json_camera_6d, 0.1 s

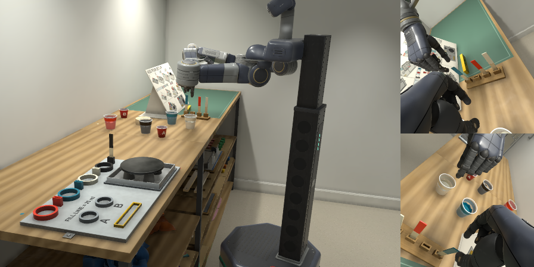R -77 -246 2113, -4 96 29, -32 27 -91, 14, tips 15 26 125, 15 67 126, 6 44 74, -10 41 66, -22 39 60. L -42 -206 1939, -4 96 29, 1 29 -96, 14, tips 16 -26 125, 16 -68 126, 7 -44 74, -10 -40 66, -21 -39 60. Base. Camera 538, 4 -96 -29
{"right": {"position": [-0.077, -0.246, 2.113], "rotation": [0.946, 0.128, -0.297, -0.321, 0.267, -0.909], "gripper": 0.014, "thumb": [0.015, 0.026, 0.125], "index": [0.015, 0.067, 0.126], "middle": [0.006, 0.044, 0.074], "ring": [-0.010, 0.041, 0.066], "little": [-0.022, 0.039, 0.060]}, "left": {"position": [-0.042, -0.206, 1.939], "rotation": [0.999, 0.032, 0.020, 0.009, 0.291, -0.957], "gripper": 0.014, "thumb": [0.016, -0.026, 0.125], "index": [0.016, -0.068, 0.126], "middle": [0.007, -0.044, 0.074], "ring": [-0.010, -0.040, 0.066], "little": [-0.021, -0.039, 0.060]}, "base": [0.000, 0.000, 0.000]}

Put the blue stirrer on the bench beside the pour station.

{"right": {"position": [-0.076, -0.236, 2.116], "rotation": [0.946, 0.128, -0.297, -0.321, 0.267, -0.908], "gripper": 0.010, "thumb": [0.015, 0.032, 0.125], "index": [0.015, 0.062, 0.126], "middle": [0.006, 0.044, 0.075], "ring": [-0.010, 0.041, 0.066], "little": [-0.021, 0.038, 0.059]}, "left": {"position": [-0.042, -0.206, 1.939], "rotation": [0.999, 0.032, 0.020, 0.010, 0.290, -0.957], "gripper": 0.014, "thumb": [0.016, -0.026, 0.125], "index": [0.015, -0.068, 0.126], "middle": [0.006, -0.044, 0.073], "ring": [-0.010, -0.040, 0.066], "little": [-0.021, -0.039, 0.060]}, "base": [0.000, 0.000, 0.000]}
